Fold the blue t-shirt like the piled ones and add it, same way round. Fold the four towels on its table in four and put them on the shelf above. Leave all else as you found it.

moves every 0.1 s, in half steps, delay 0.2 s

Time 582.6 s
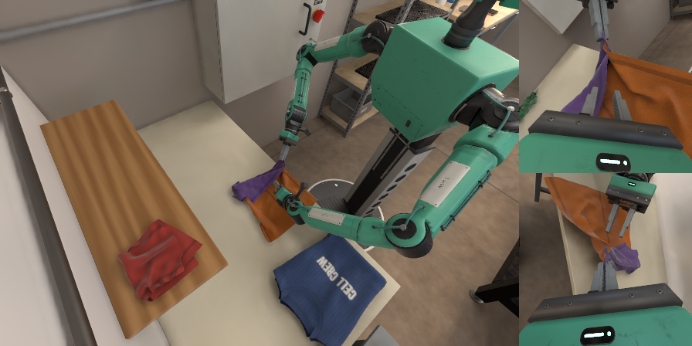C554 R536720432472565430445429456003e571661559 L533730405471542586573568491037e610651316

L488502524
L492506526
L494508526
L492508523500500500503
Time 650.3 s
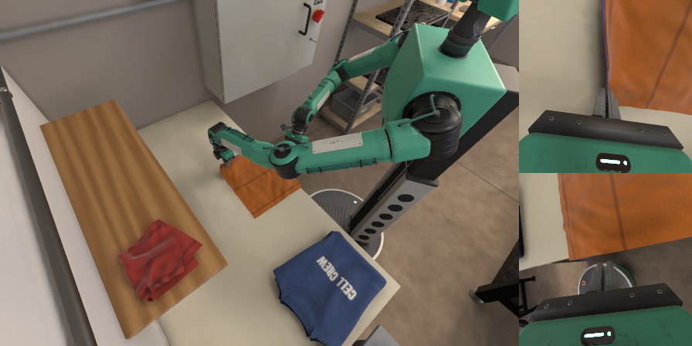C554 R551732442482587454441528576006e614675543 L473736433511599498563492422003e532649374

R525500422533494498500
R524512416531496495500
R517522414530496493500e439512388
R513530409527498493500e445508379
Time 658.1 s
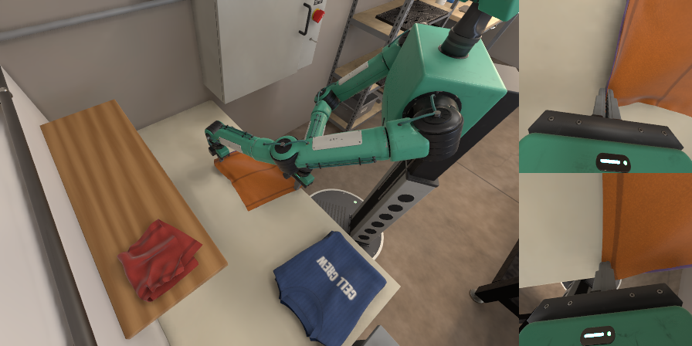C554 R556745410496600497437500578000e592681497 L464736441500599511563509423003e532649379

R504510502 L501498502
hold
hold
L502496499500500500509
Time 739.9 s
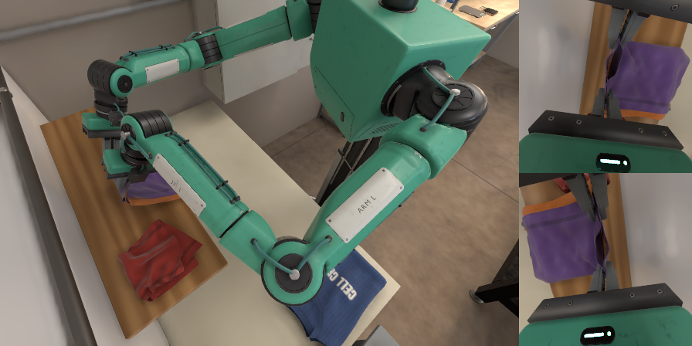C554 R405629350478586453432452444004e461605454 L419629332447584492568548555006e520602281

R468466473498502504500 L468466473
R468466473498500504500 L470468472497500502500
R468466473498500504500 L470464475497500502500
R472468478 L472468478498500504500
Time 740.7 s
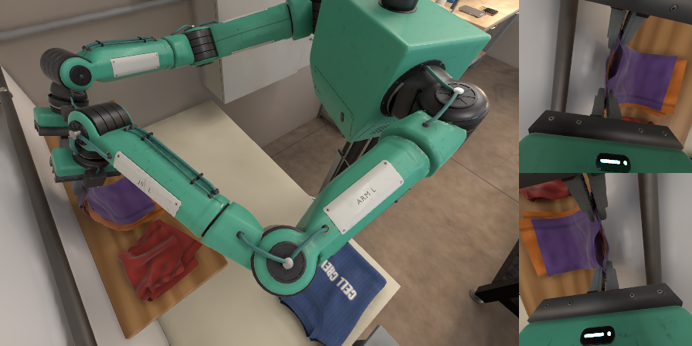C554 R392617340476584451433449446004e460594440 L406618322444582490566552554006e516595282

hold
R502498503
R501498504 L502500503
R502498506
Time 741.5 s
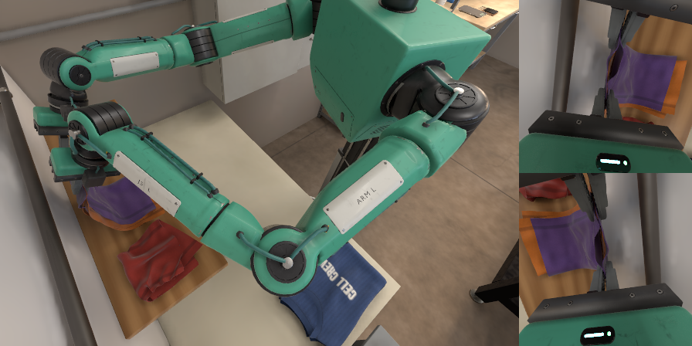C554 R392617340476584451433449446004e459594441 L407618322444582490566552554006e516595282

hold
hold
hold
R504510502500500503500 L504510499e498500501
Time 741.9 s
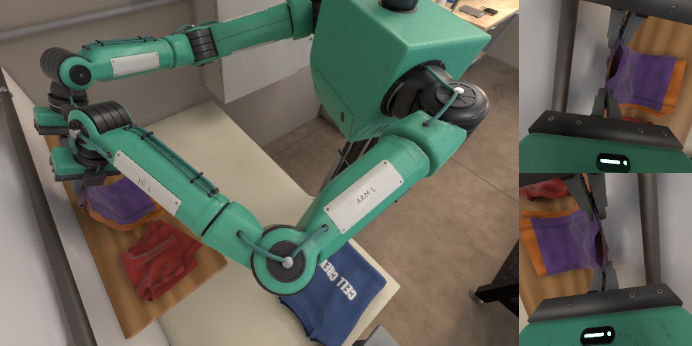C554 R392617340476584451433449446004e459594441 L407618322444582490566552554006e516595282

R506524501498500504500 L506524501498500501500
R507532503497500502500 L506530501497500502500
R507530503497500502500 L506530501497500502500
R508530504496500505500 L508530501498500504500
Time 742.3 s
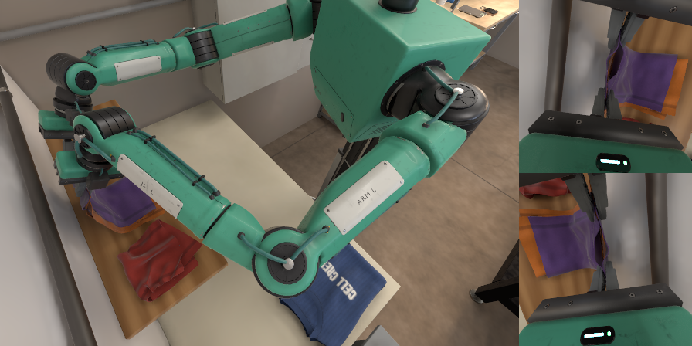C554 R392622340474583450434447446004e460598442 L407622322443582489566553553006e517597282

R509530506496500505500 L511530505498500504500
R511528509495500506500 L512526506495500506500
R513526511495500506500 L513524508493500507500
R517522513493500507500 L517522513493500507500
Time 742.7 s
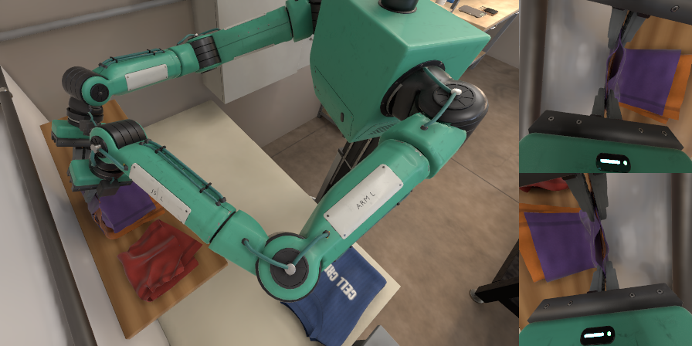C554 R394629341471580448436443448004e461604446 L408629323441579487564556552006e519601281

R520518518494500509500 L519518516493500507500
R523514518494500509500 L522516516493500507500
R523514518493500507500 L523514518494498509500
R523516518493500507500 L523514518494498509500
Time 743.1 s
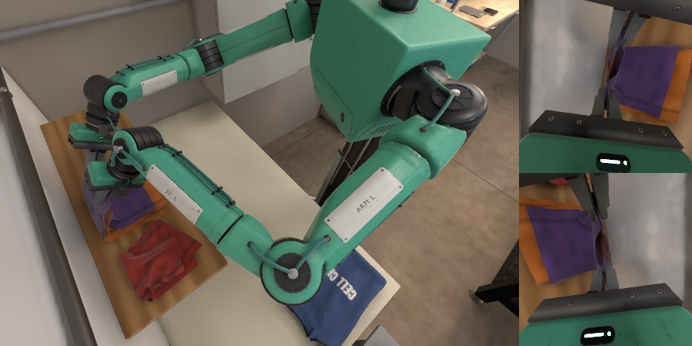C554 R397633344466576444440437451004e463611453 L412634326436575484561562549006e521605280

R522516516493500507500 L522516516493500507500
R522516516493500507500 L521518515493500507500
R522518516493500507500 L521518515493500507500
R522518516494500509500 L522518516493500507500
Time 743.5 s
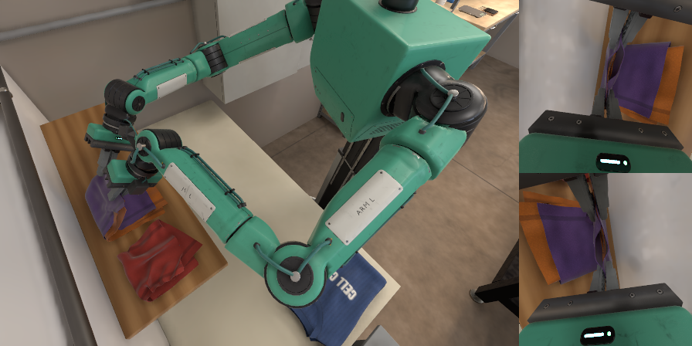C554 R401637347462571440443431454004e466617461 L416638329432570480557568546006e524608280

R522518516494500509500 L522518516493500507500
R521518515493500507500 L521518515494500509500
R521518515493500507500e513516525 L521518515494500509500
R521518515493500507500e513516525 L521520515493500507500
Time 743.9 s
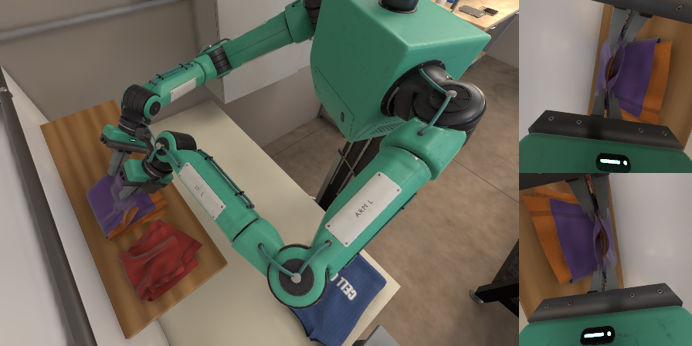C554 R405641351458566437448426458004e469622468 L420642332428565477553573543006e526612280

R519520516494500509500e516520523 L521520515493500507500
R521522515495498506500e518526519 L521522515493500507500
R517518513495500506500e517522517 L517518513495500506500
R511512509496500505500 L510512507496500505500
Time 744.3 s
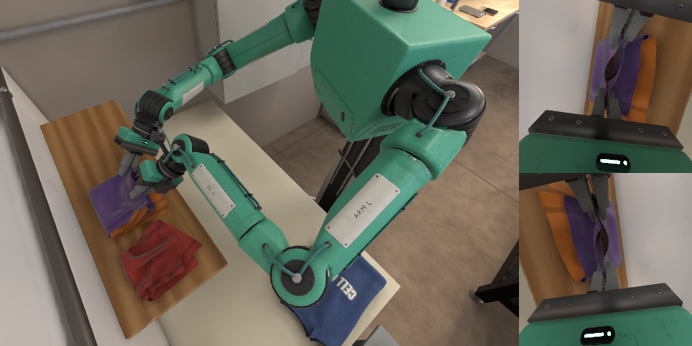C554 R409646354455561434452422461004e473627474 L424647335424560474549578539006e528616281

hold
hold
hold
hold
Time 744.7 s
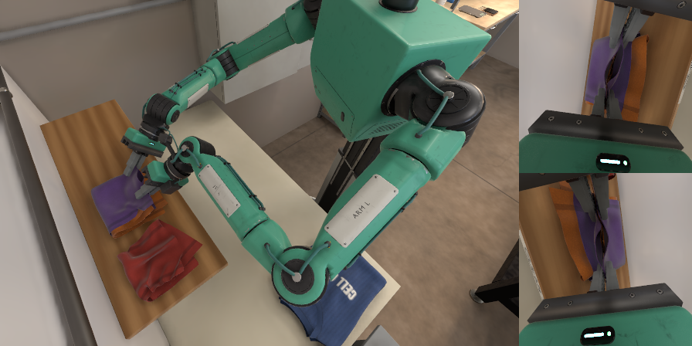C554 R410648355454558433454420462004e474629476 L425648336423558473547580538006e528618281

hold
R503496498 L504496499
hold
hold
hold
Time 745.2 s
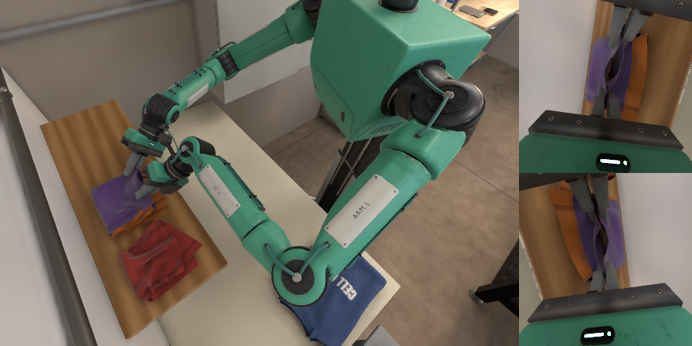C554 R410648354454559433454420462004e474629475 L425648336423558473547580538006e528617281

hold
R505502504497500502500 L504502502500500503500
R506508505496500505500 L505508504496500505500
R508510504496500505500 L506512505495500506500
R508508504496500505500 L504508505495500506500
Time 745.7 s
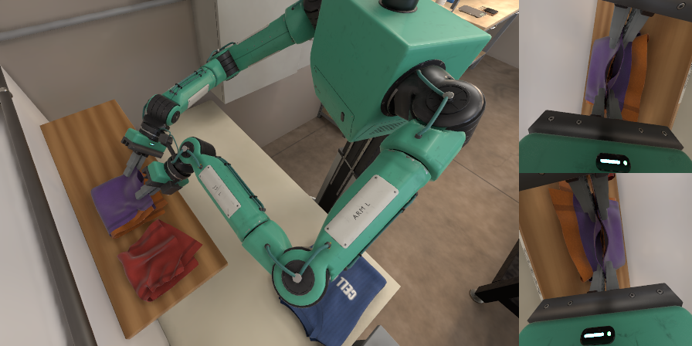C554 R411649355453557432455419463004e475630476 L425649336422556473546581537006e529618281

R505504504 L502504503
Le496496501
hold
hold
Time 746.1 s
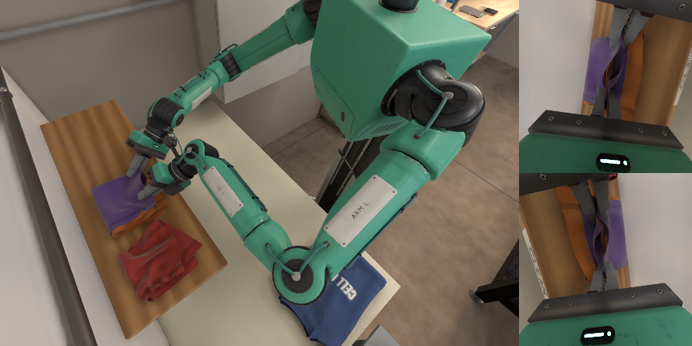C554 R411650355452555432457417464004e476631477 L426651337421554471544583535006e529619282

R502496499498502501510 L502496499500500500510
R500494500498502501514 L502494499500498500513
R500494500 L502492499
R500494500 L502492499
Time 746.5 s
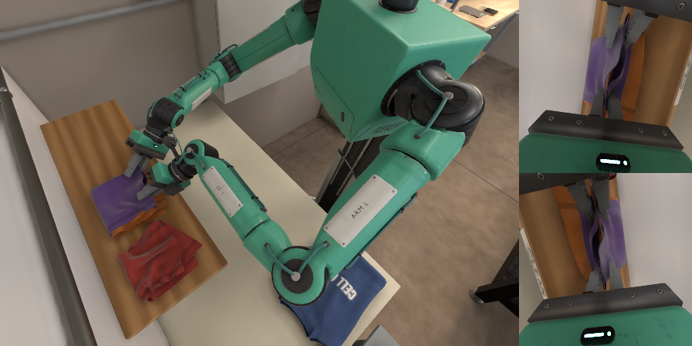C554 R411650355451554432457417465018e477632477 L425650337421554471544583535019e529619281

R502496499
R502496499
hold
hold
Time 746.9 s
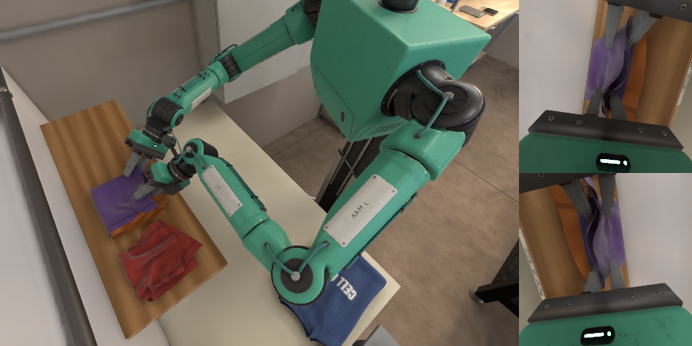C554 R410649355451554432457417465018e476631477 L425650337421554471543583536019e528618281

R513496511 L515496507
R521494519 L525494514
R525492524 L530492518501502502500
R525492524502498499503 L529492516501502502503
R525492521502498499503 L529494513
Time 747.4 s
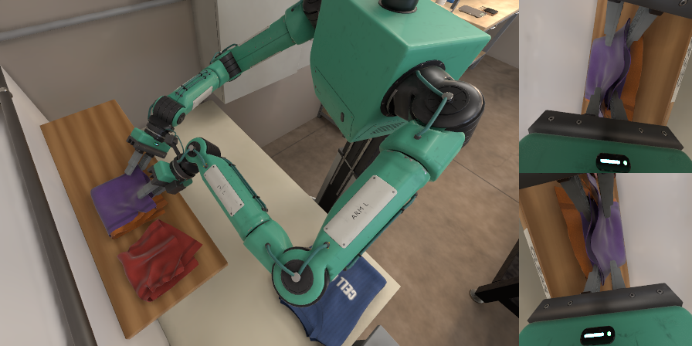C554 R412649357451554432457417465018e477632479 L428649338421554471543583536019e529619281

R522492521 L529494513
R522492521 L529492513
R522490521 L529490513
R524490520 L529490513
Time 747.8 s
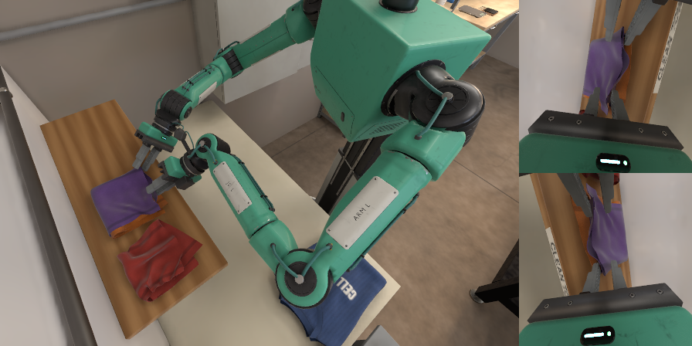C554 R417648361452555432457417464021e478632484 L434648341420554472543583536022e531620280

R524490520 L528490512e499496498
R521488519 L528488512
R523486518502500499500 L527486510500500497500
R522484516 L527484510502500496500
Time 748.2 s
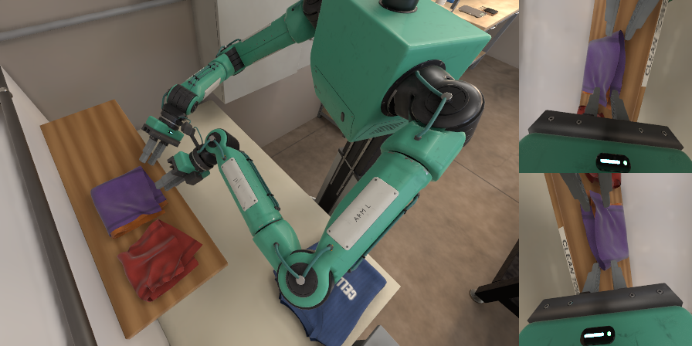C554 R421646366452555432456417464021e480632490 L439646344420554472543583536022e531621280

R523482515502500496500 L527482510502500496500
R522480514504500495500 L526480508502500496500
R521478515504500495500 L526478508505500496500
R518478514504500495500 L523478508505500496500
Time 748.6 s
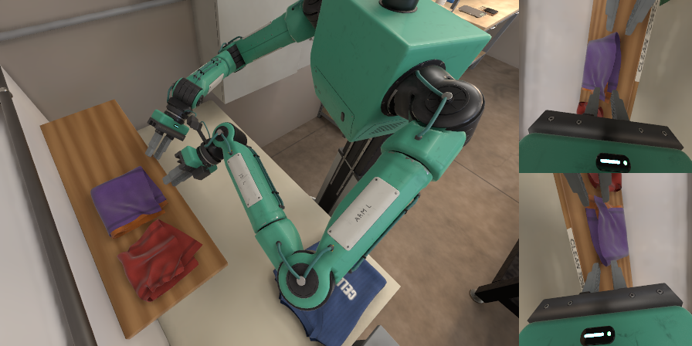C554 R426642370453557433455419463021e481630494 L445643346422556473545581537022e531620280

R515478511 L522480506502500496500
R512484506502500499500 L514486505
hold
hold
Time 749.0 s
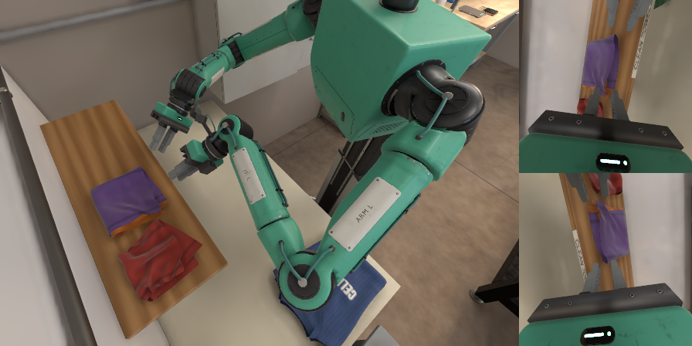C554 R429638373454559434452421462021e480628496 L450639348423559474548579538022e531619279

hold
hold
R518500519499512496500 L529498513504504495500
R531500537499526491500 L555498525506510491500
R534502547499532491500 L564498530507514490500e512500489
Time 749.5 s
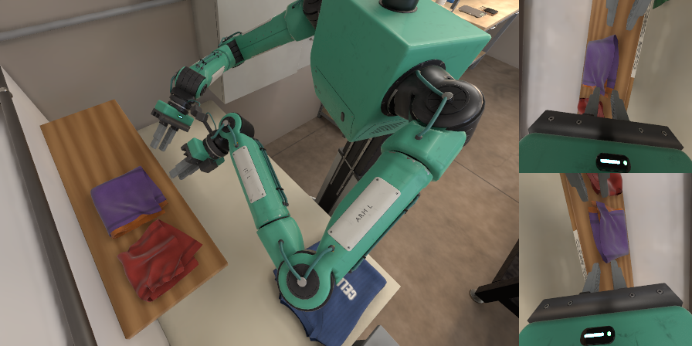C554 R430638373454560435452421462021e481628497 L450639348424559474548579539022e531620279

R531502547499534491500 L559498531507514490500
R523506542497534490500 L554500530507512490500
R516508540497534490503 L549502531507512490503
R511510539497534490500 L545504532506512491500
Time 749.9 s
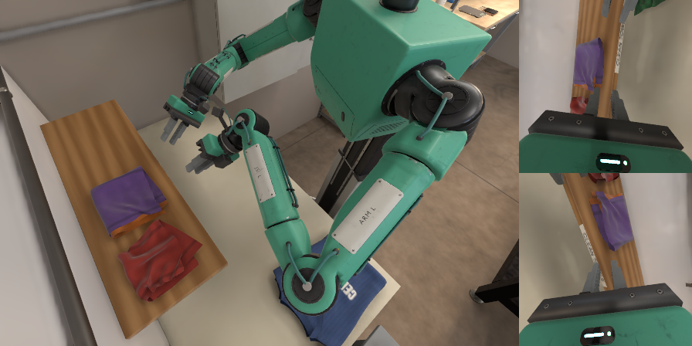C554 R436639383444563446439425476021e486633500 L463638355426566485558573537022e534621278

R508510539499532491500 L541504530505510494503
R505512538499532491500 L539506531505508494500
R502516540497532490504 L539508531505508494500
R498520541497532490500 L537514530503508493500
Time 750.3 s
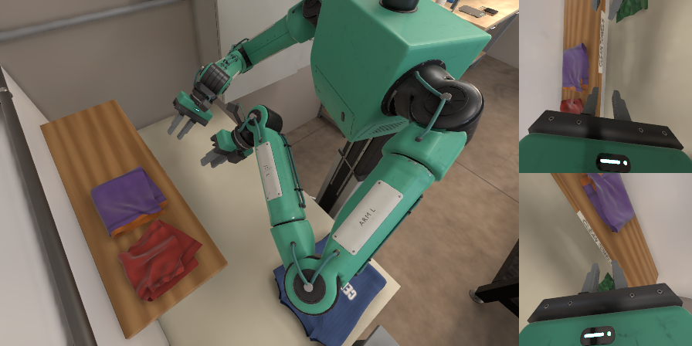C554 R438641392437566459430429494024e490637500 L472639362430571494565567536027e535623279

R496522542499532491500 L535516529503508493504
R492524543499534491500 L534518530505508494500
R489528543499534491505 L530520528505508494500
R483530542499532491500 L529522526505508494500
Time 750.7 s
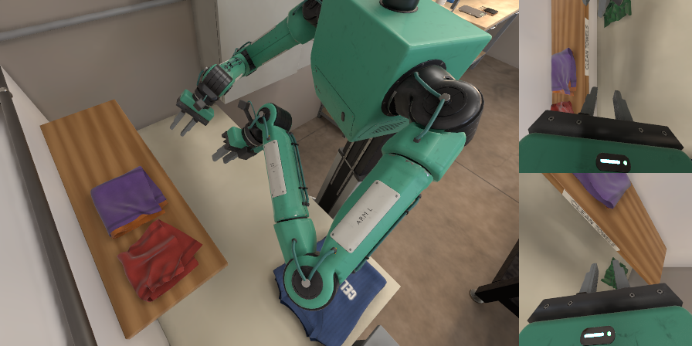C554 R437646400434570473425435513028e494640500 L479643368433574500570563534031e535626281

R481528538499530491500 L524520522504508495500e504506502
R489516523498518494500 L515512514
R497504507 L506504505502502499503
hold
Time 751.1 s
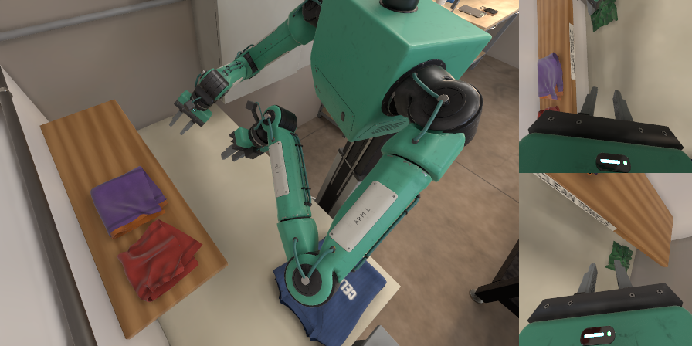C554 R433652409434574487426440531033e496643500 L484647373436577506574559531031e536628282

hold
hold
R503498500
hold
R503498500500502500500
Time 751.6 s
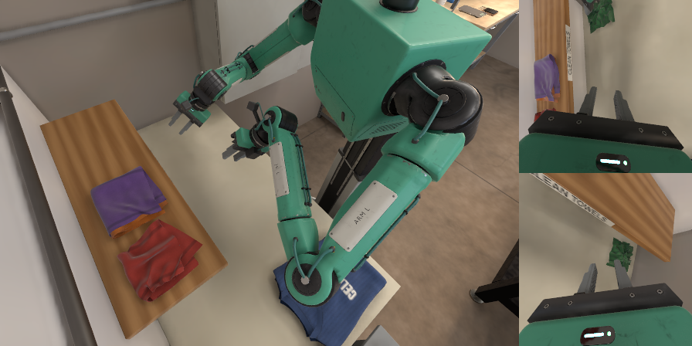C554 R433653409435575487426440531033e496643500 L484647374437577507575558532034e536629282

hold
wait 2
R503504500e498506497 L503504500e497504500
R503514500e498516497 L503514500e497514500
R502528499e498528497 L502528499e500528500
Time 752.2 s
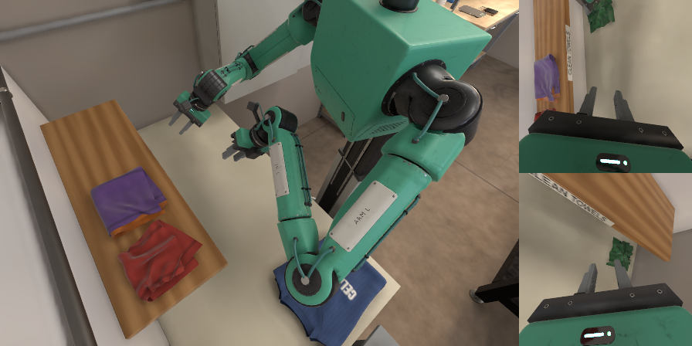C554 R433653409435575488426440532033e496643499 L484648374437577507575559532034e536629282

R502538499e498538497 L502538499e500538500
R502546499e500544497 L502548499e502546499
R503552500e503546500 L503552500e504548499
R503550500e503544500 L503550500e504546499
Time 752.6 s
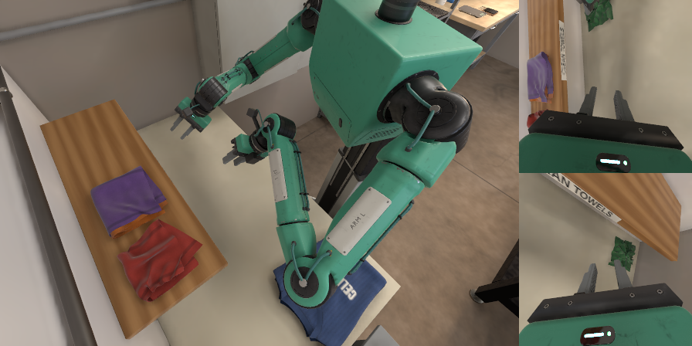C554 R433661409435575488426440532033e496651499 L484656374437577507575558532034e536637282

R503542500e500542497 L503542500e502542499
R503540500e499542498 L504542499e500540500
R503540500e499542498 L504542499e500542500
R503538500e498542497 L502538499e497540500
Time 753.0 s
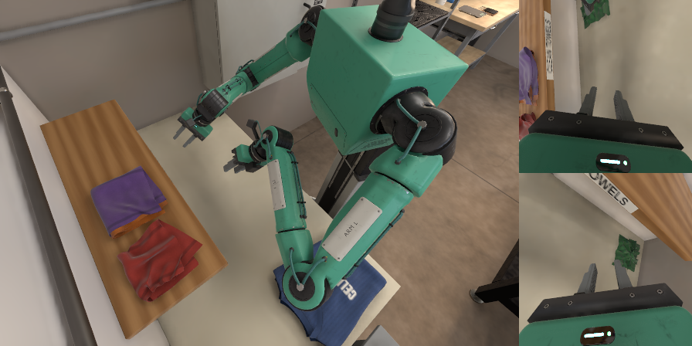C554 R433672409435575488426440532033e497660500 L484667374437577507575558532034e537646282

R503536500e498542497 L502538499e497540500
R502542499e498544497 L503542500e500544500
R502542499e498544497 L503542500e500544500
R503542500e499544498 L503542500e500544500
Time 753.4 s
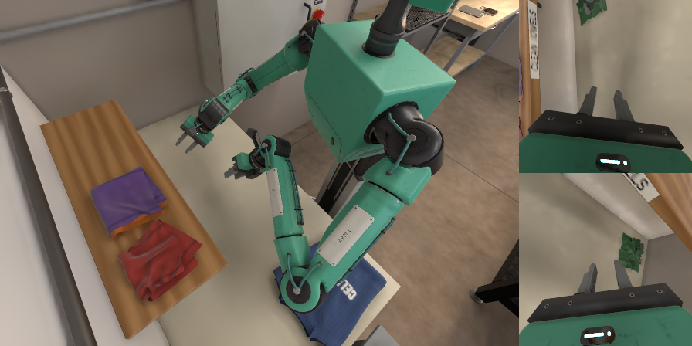C554 R433681409435575488426440532033e497670500 L484676374437577507575558532034e537655282

R503540500e499542498 L503540500e500542500
R503540500e498542497 L503540500e498542501
R503542500e498544497 L503542500e500542500
R502540499e498544497 L502540499e498542501
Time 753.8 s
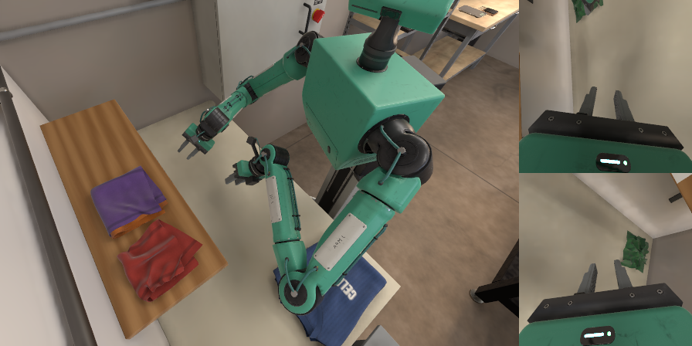C554 R433690409435575488426440532033e497679500 L484685374437577507575558532034e537665282

R502532499e495542496 L502532499e496540501
R503518500e494530495 L502520499e494528502
R503508500e498514497 L503508500
L503500500
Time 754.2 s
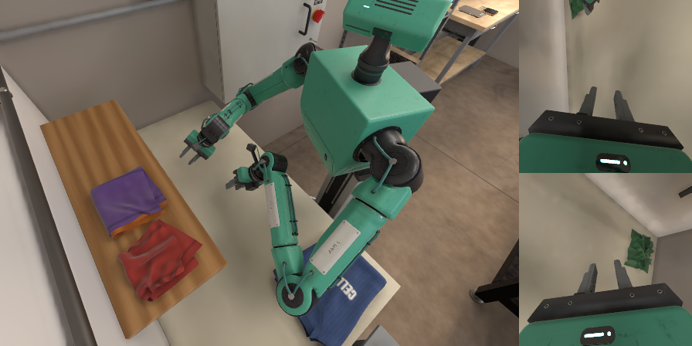C554 R433697409435575488426441532033e496687499 L484692374437577507575558532034e536673282

hold
hold
hold
R481516514500510497500
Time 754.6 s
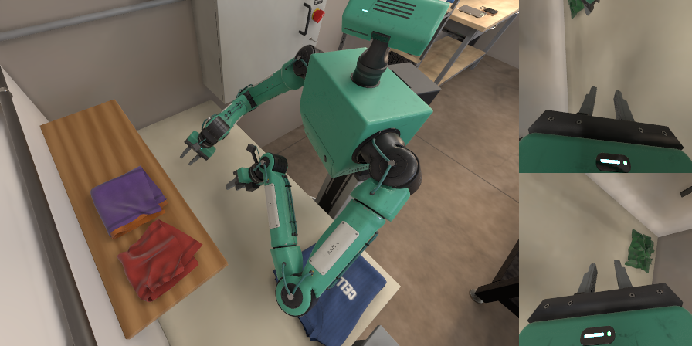C554 R433697409435575488426440532033e496688499 L484692374437577507575559532034e536673282

R458532528500520493500
R450538533500524493500
R452536532498524494500
R451538531498524494500
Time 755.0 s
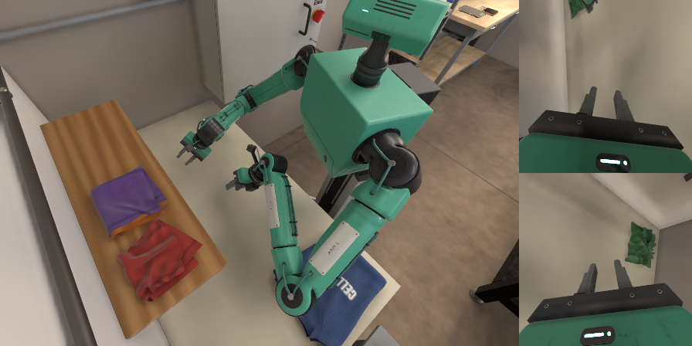C554 R427702413436577494428443539033e496688499 L484692374437577507575558532034e536673282

R452538530498524494500
R451538531498524494500
R451538531498522494500
R451538528498520494500
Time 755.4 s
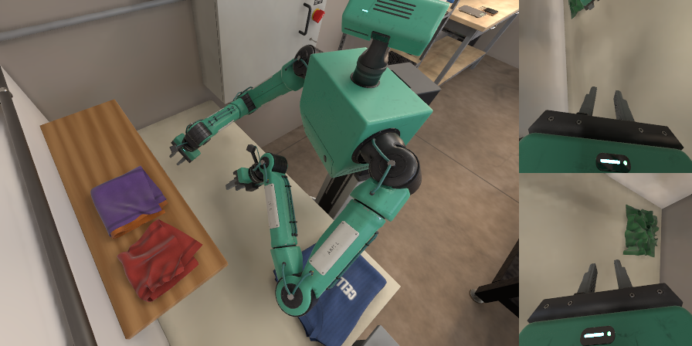C554 R415712420440580505434448554033e495689495 L484692374437577507575558532034e536673282

R451536528499518496500
R453536527499514496500
R452538525499514496500
R452538525499514498500
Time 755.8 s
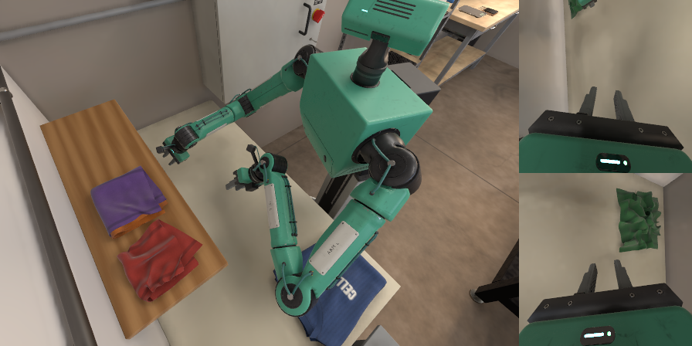C554 R403720426445583512439451563033e493689490 L484692374437577507575558532034e536673282

R454534521499512498500
R472520513499508498500
R492504506
R503498500
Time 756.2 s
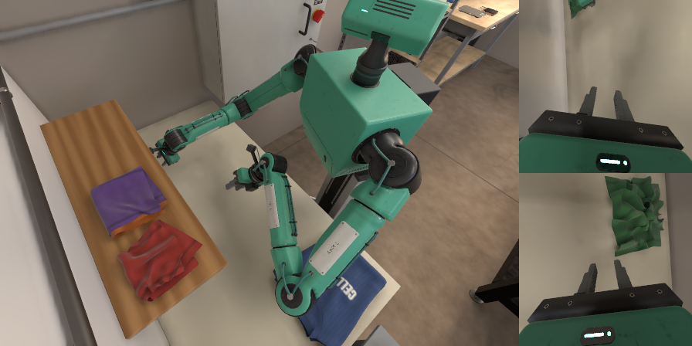C554 R394728431448584516444453568033e491689486 L484692374437577507575558532034e536673282

hold
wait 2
R502498499
hold
R502498499
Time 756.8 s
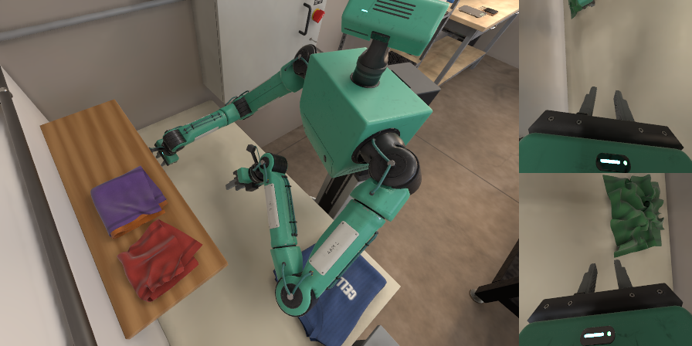C554 R394728431448584516444453568033e491689486 L484692374437577507575558532034e536673282

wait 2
R483498517493500490495
R466500535486502481490
R459504542482502476500
R462508540481502474495
R464510536480502472500
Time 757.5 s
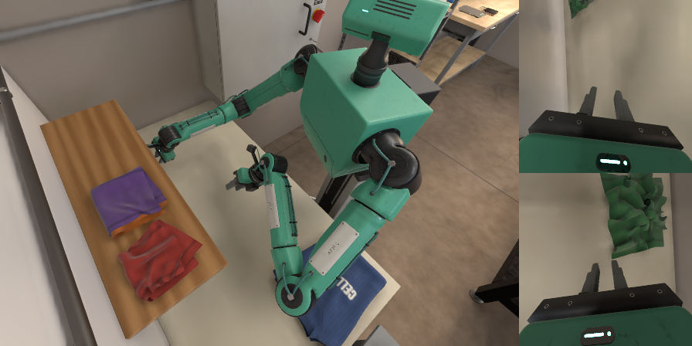C554 R390728434454588512442460571023e488687486 L484692374437577507575559532034e536673282

R468514531481502474497
R470520527482502476500
R472528520485502479500
R476540515488502484500
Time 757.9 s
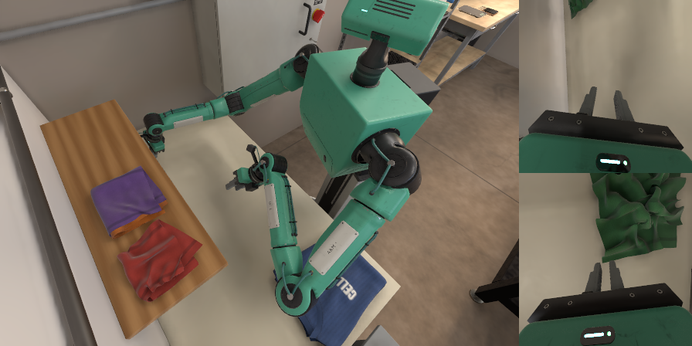C554 R381732442475597498437485576015e479679481 L484692374437577507575559532034e536673282

R483546510492502489500
R492530506
R500508500499500498500
hold
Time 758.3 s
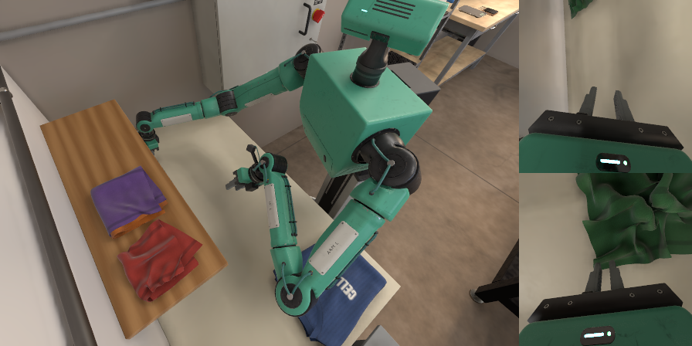C554 R376741445487599490437500578015e474673473 L484692374437577507575558532034e536673282

hold
hold
hold
R504496502
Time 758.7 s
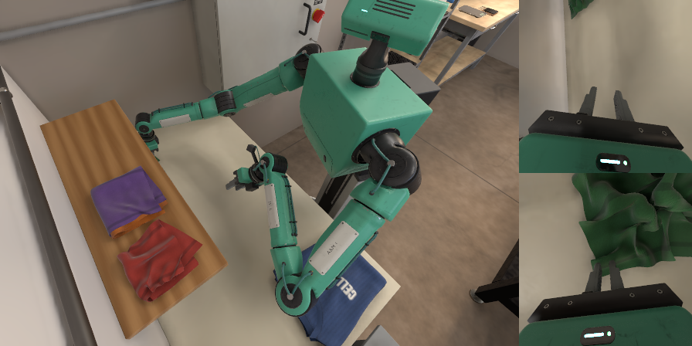C554 R376741445487599489437500577015e473673473 L484692374437577507575558532034e536673282

hold
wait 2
R503498498
R502504499
R502508499
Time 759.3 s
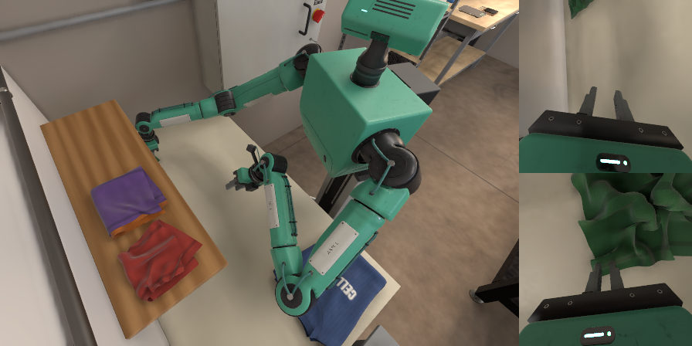C554 R376741445487599490437500577015e474673473 L484692374437577507575558532034e536673282

R502508499
R502508499
R502508499
R502508499
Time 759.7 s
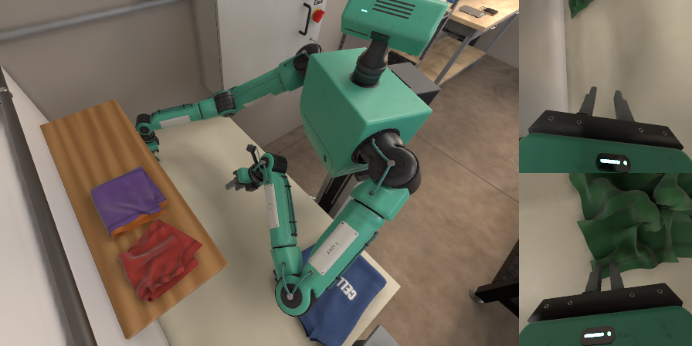C554 R376743445487599490437500577015e473673472 L484692374437577507575558532034e536673282

R504496499
hold
hold
hold
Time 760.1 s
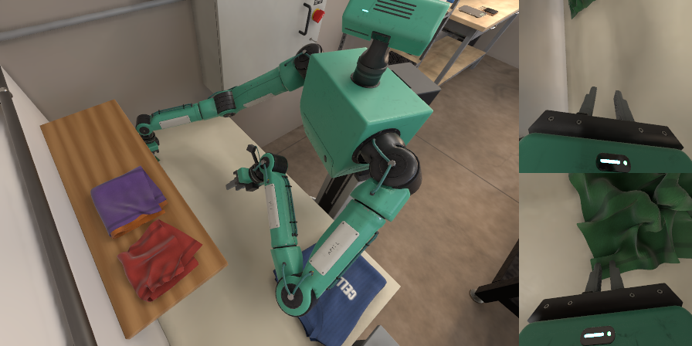C554 R376744445487599490437500577015e473673471 L484692374437577507575558532034e536673282

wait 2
R502498499
R502500499
R503502498
hold
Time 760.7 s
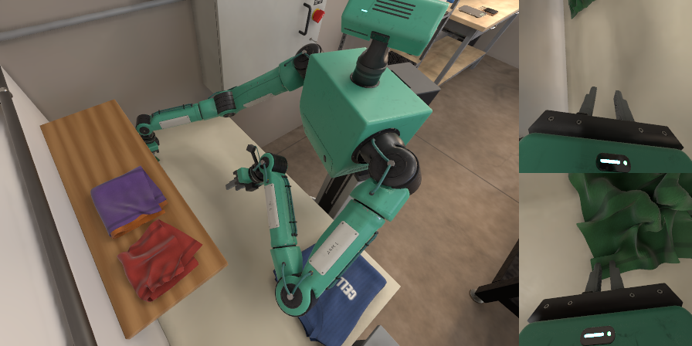C554 R376744445487599489437500577015e473673471 L484692374437577507575558532034e536673282

hold
R502504499
hold
R504502499
R506504501
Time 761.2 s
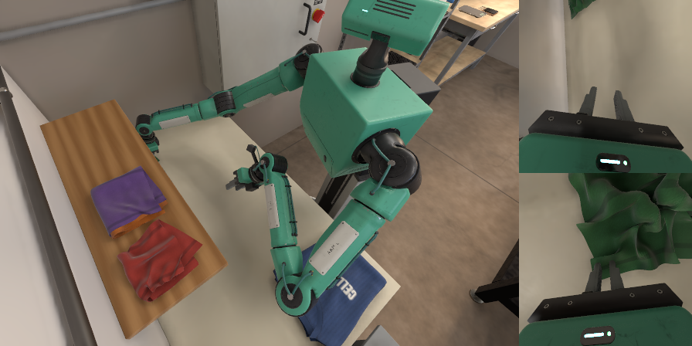C554 R375744445487599490437500577015e473672471 L484692374437577507575559532034e536673282

R508504504502500499500
R514504505504500495500
R519506506505500494500
R525506507505500494500
